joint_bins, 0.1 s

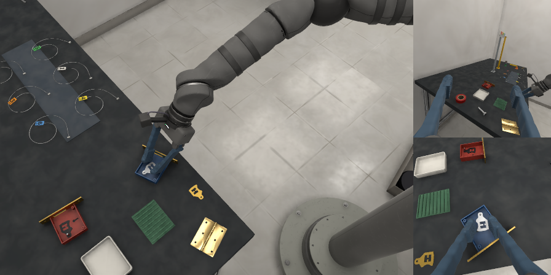R joints 83 10 -115 49 -77 34 -23, 765 -9 23, 42 42 -80, 71 -70 0, 26. L joints 36 99 -68 137 118 42 119, 506 362 273, 97 -24 -7, -24 -97 -1, 124. Camera 582 325 799, 6 -48 -87, -99 -12 0

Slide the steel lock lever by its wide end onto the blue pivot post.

129 130 128 132 127 126 131 54 128 128 128 128 128 128 128 255
